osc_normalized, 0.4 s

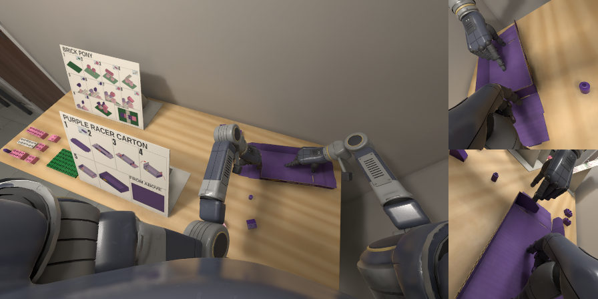R 443 -289 791, 1 0 -100, 14 99 0, 69, tips 14 -11 123, 12 102 124, 6 44 70, -10 40 62, -22 39 57. L 415 -60 812, -3 14 -99, -16 98 14, 58, tips 15 3 124, 15 -96 125, 6 -44 74, -10 -40 66, -22 -39 60. Base. Camera 98 6 1478, 51 5 -86, 9 -100 0

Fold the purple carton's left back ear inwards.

[0.000, 0.000, 0.000, 0.000, 0.000, 0.000, -0.38, 0.000, -0.008, -0.004, 0.001, 0.009, -0.001, 0.000, 0.000, 0.014, 0.000, 0.000, 0.007, 0.005, 0.000, 0.007, -0.060, -0.280, -0.016, 0.000, 0.000, 0.000, -0.19, 0.000, 0.000, 0.000, 0.000, 0.000, 0.000, 0.000, 0.000, 0.000, 0.000, 0.000, 0.000, 0.000, 0.000, 0.000, 0.000, 0.000, 0.000]
